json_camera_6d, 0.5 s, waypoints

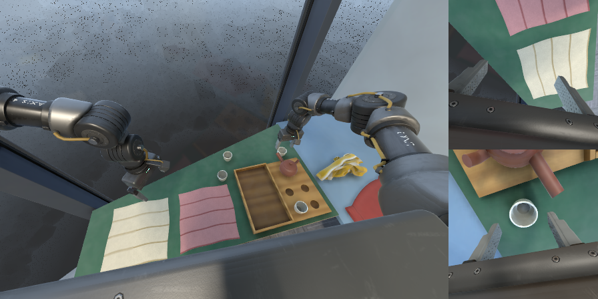R 337 -20 837, 0 61 79, -99 12 -10, 76. L -259 123 550, 0 61 79, -30 76 -58, 110. Base. Camera 733, 0 -61 -79
{"right": {"position": [0.337, -0.020, 0.837], "rotation": [0.160, 0.784, -0.600, -0.987, 0.124, -0.101], "gripper": 0.076}, "left": {"position": [-0.259, 0.123, 0.550], "rotation": [0.955, 0.237, -0.179, -0.297, 0.756, -0.584], "gripper": 0.110}, "base": [0.000, 0.000, 0.000]}

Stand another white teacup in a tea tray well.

{"right": {"position": [0.337, 0.011, 0.875], "rotation": [0.160, 0.784, -0.600, -0.987, 0.125, -0.100], "gripper": 0.076}, "left": {"position": [-0.259, 0.123, 0.550], "rotation": [0.955, 0.237, -0.179, -0.297, 0.756, -0.584], "gripper": 0.110}, "base": [0.000, 0.000, 0.000]}
